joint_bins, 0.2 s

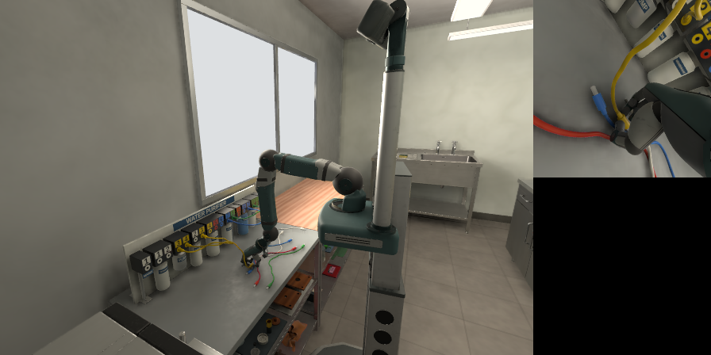R joints 4 72 112 -42 -12, 516 -23 0, 1 -13 -99, 99 10 -1, 3, tips 18 34 105, 18 61 107, 6 43 74. Torso joints 794. Base. Camera -1 1002 768, 36 -90 -25, -93 -37 -4

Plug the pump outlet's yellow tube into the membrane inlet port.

127 128 129 123 111 0 128 131 128 129 126 127 128 128 126 128 128 128 128
